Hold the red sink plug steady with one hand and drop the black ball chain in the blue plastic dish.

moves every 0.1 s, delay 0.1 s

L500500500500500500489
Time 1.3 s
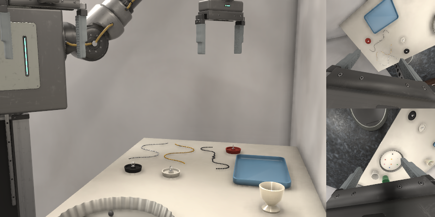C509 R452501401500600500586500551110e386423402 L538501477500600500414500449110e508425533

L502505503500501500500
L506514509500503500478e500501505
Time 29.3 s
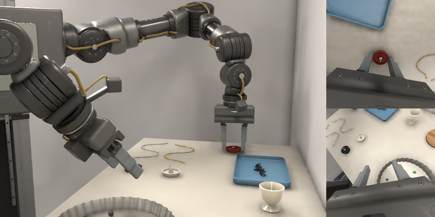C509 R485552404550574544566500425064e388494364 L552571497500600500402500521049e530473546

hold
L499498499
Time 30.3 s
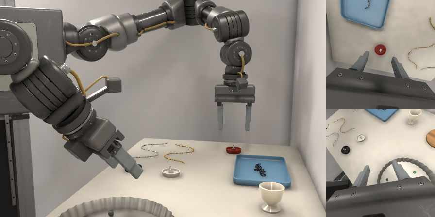C509 R485552404550574544566500425064e388494364 L552552496500600499402501521065e525459548

L500485500
hold
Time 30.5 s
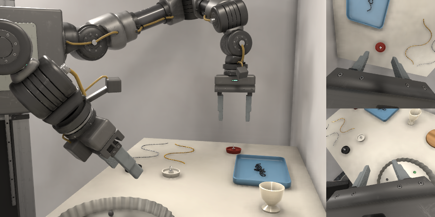C509 R485552404550574544566500425064e388494364 L552547496500600500402500521065e524457548

hold
hold
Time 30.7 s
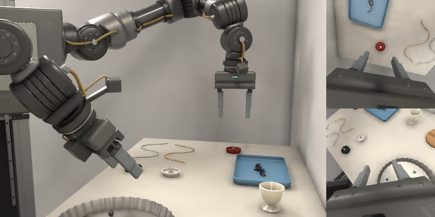C509 R485552404550574544566500425064e388494364 L552546496500600500402500521065e524457548

hold
hold
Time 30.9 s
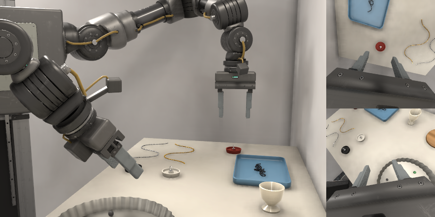C509 R485552404550574544566500425064e388494364 L552546496500600500402500521065e524457548

hold
hold
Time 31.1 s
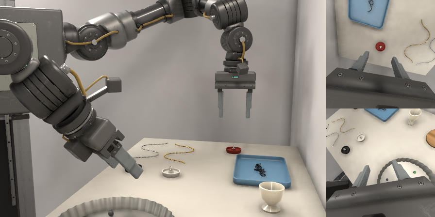C509 R485552404550574544566500425064e388494364 L552546496500600500402500521065e524457548

hold
hold
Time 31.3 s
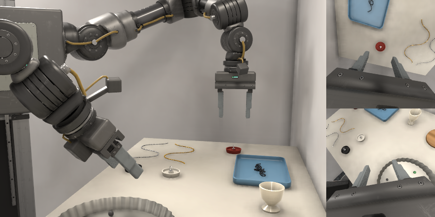C509 R485552404550574544566500425064e388494364 L552546496500600500402500521065e524457548

hold
hold
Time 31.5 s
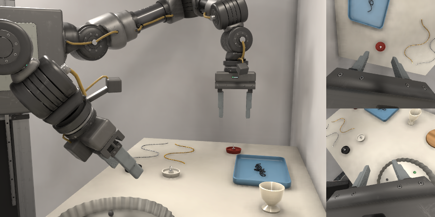C509 R485552404550574544566500425064e388494364 L552546496500600500402500521065e524457548

hold
hold
hold
L500499500
done
